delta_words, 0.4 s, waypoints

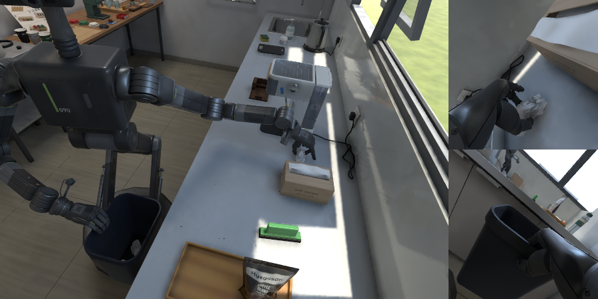R -405 901 507, 42 91 -6, 90 -42 -13, 0, tips 15 38 124, 20 54 125, 3 53 125, -13 54 120, -27 61 108. L 405 757 805, 14 98 17, -95 9 30, 41, tips 15 -19 124, 23 -102 125, 6 -48 125, -10 -40 66, -21 -39 60. Base. Camera 1583, 5 68 73, 100 -7 0

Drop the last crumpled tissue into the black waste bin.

R up 2 tipright 1 close 1t503533483i500486494m502489494r500499500l500500500 L left 12 up 60 away 3 tipaway 0 close 7t500493500i500498500m500501500r500499499l500500500 B500500500
